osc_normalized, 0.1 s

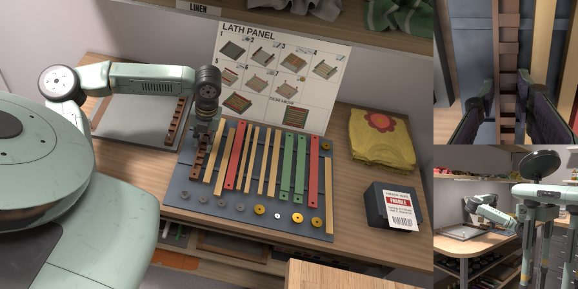R 623 -136 838, 0 0 -100, 9 -100 0, 25. Base. Camera -45 -306 1682, 62 12 -77, 28 -96 8

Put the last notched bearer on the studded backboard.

[0.000, 0.000, 0.047, 0.000, 0.000, 0.000, 0.76, 0.000, 0.000, 0.000]
